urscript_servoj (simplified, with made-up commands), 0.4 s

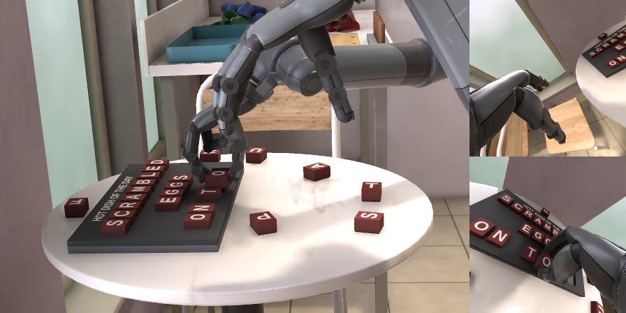R joints -3 43 -20 118 11 -70 49, 516 -304 52, 0 -1 -100, 97 -23 0, 31, tips 17 22 124, 26 70 125, 6 69 125, -13 40 60. L joints 9 -2 -33 139 -20 -115 23, 427 99 236, 0 0 -100, -100 0 0, 96, tips 17 13 122, 29 -106 123, 6 -107 125, -18 -107 121. Torso joints 604. Base. Camera 468 872 419, 2 -96 -28, -100 0 -6
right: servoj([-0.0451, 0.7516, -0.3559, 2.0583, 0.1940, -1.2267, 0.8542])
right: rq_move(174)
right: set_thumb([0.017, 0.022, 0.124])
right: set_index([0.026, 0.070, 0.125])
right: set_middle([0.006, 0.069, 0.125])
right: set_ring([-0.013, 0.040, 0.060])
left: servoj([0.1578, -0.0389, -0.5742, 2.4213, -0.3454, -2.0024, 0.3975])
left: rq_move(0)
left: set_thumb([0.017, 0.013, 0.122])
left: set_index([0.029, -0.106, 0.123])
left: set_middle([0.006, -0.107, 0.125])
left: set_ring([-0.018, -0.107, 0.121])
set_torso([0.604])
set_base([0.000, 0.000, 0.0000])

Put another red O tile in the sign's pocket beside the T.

right: servoj([-0.0284, 0.7888, -0.3478, 2.0185, 0.2922, -1.1260, 0.7399])
right: rq_move(213)
right: set_thumb([0.018, 0.036, 0.121])
right: set_index([0.025, 0.063, 0.123])
right: set_middle([0.006, 0.061, 0.123])
right: set_ring([-0.013, 0.041, 0.058])
set_base([0.000, 0.000, 0.0001])
